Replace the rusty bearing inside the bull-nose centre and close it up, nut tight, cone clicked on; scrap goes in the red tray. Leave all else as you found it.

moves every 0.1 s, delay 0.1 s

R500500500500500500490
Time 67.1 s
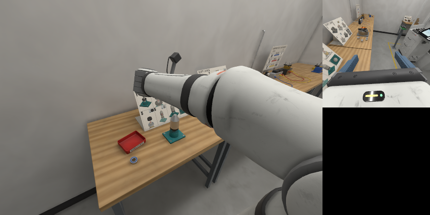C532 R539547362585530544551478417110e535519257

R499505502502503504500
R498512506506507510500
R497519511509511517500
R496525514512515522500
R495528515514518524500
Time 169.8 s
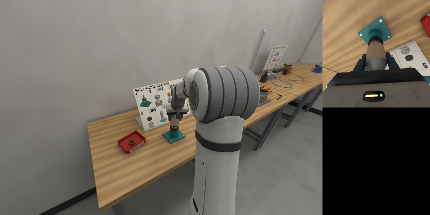C532 R520620407498594533400500495056e526524304

R500511499
R500508499
hold
hold
R500501500
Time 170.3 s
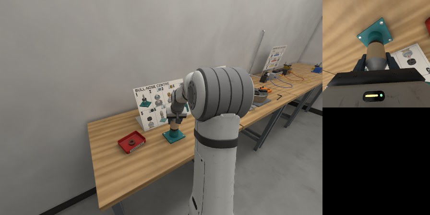C532 R520623408498594534400500495056e526524306

R500496500
R500494500
hold
hold
R500496500500500500514
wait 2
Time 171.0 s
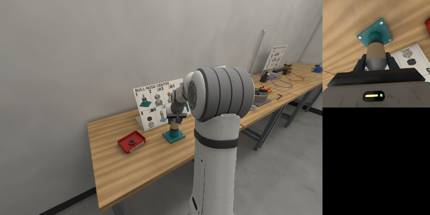C532 R520622407498594533400500495056e526524305

hold
hold
hold
hold
hold
R501488496500500500540
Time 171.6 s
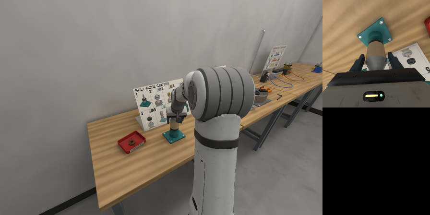C532 R520621407498594533400500495070e526524305

R501474491
R501461486
R501456484
R501454485
R501455485
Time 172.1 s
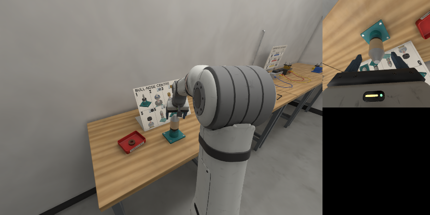C532 R520605401498594533400500495096e526520292

R500462487
R500472490
R500485495
hold
hold
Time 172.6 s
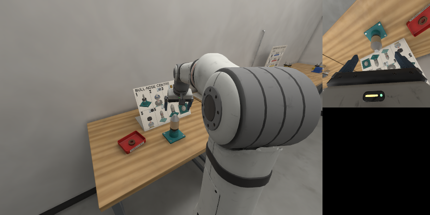C532 R521590396498594533400500495110e527519285

R500500500
hold
hold
hold
hold
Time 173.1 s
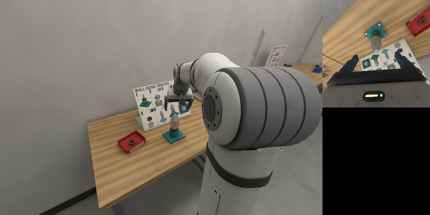C532 R521590396498594533400500495110e527519285

hold
hold
hold
hold
hold
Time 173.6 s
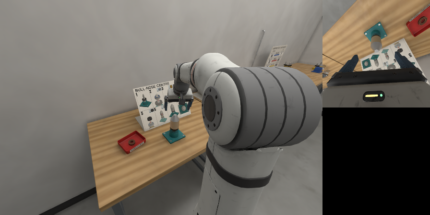C532 R521590396498594533400500495110e527519285

done
